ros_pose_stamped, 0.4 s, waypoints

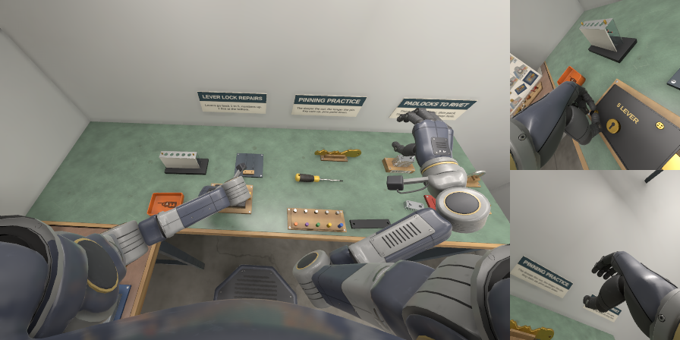R 479 -358 354, 77 -4 -64, 64 -3 77, 50, tips 15 14 124, 21 79 126, 4 79 125, -12 80 122, -28 82 109. L 387 172 33, -1 -1 -100, -30 -95 1, 0, tips 17 -36 106, 18 -57 108, 6 -43 74, -10 -40 66, -21 -39 60. Base. Head 3 58. Camera 102 4 740, 53 3 -85, 5 -100 0
right_pose: {position: {x: 0.4789, y: -0.3581, z: 0.3542}, orientation: {x: 0.658, y: 0.623, z: 0.290, w: 0.308}}
right_gripper: {position: 0.0502}
right_thumb: {thumb_x: 0.0145, thumb_y: 0.0142, thumb_z: 0.1245}
right_index: {index_x: 0.0210, index_y: 0.0793, index_z: 0.1257}
right_middle: {middle_x: 0.0041, middle_y: 0.0795, middle_z: 0.1252}
right_ring: {ring_x: -0.0124, ring_y: 0.0801, ring_z: 0.1217}
right_little: {little_x: -0.0275, little_y: 0.0818, little_z: 0.1094}
left_pose: {position: {x: 0.3871, y: 0.1716, z: 0.0334}, orientation: {x: 0.988, y: -0.153, z: -0.002, w: 0.005}}
left_gripper: {position: 0.0000}
left_thumb: {thumb_x: 0.0174, thumb_y: -0.0361, thumb_z: 0.1063}
left_index: {index_x: 0.0185, index_y: -0.0570, index_z: 0.1078}
left_middle: {middle_x: 0.0059, middle_y: -0.0430, middle_z: 0.0740}
left_ring: {ring_x: -0.0097, ring_y: -0.0403, ring_z: 0.0656}
left_little: {little_x: -0.0214, little_y: -0.0394, little_z: 0.0596}
base: {forward: 0.0000, left: 0.0000, turn_left: 0.000}
head: {pan: 0.054, tilt: 1.012}

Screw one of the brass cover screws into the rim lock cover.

right_pose: {position: {x: 0.4789, y: -0.3582, z: 0.3542}, orientation: {x: 0.658, y: 0.623, z: 0.290, w: 0.308}}
right_thumb: {thumb_x: 0.0146, thumb_y: 0.0138, thumb_z: 0.1245}
right_index: {index_x: 0.0210, index_y: 0.0795, index_z: 0.1257}
right_middle: {middle_x: 0.0040, middle_y: 0.0790, middle_z: 0.1254}
right_ring: {ring_x: -0.0124, ring_y: 0.0799, ring_z: 0.1217}
right_little: {little_x: -0.0274, little_y: 0.0822, little_z: 0.1087}
left_pose: {position: {x: 0.3902, y: 0.1715, z: 0.0336}, orientation: {x: 0.912, y: -0.410, z: 0.003, w: 0.003}}
left_thumb: {thumb_x: 0.0183, thumb_y: -0.0373, thumb_z: 0.1046}
left_index: {index_x: 0.0187, index_y: -0.0523, index_z: 0.1064}
left_middle: {middle_x: 0.0059, middle_y: -0.0435, middle_z: 0.0696}
left_ring: {ring_x: -0.0097, ring_y: -0.0403, ring_z: 0.0625}
left_little: {little_x: -0.0215, little_y: -0.0394, little_z: 0.0564}
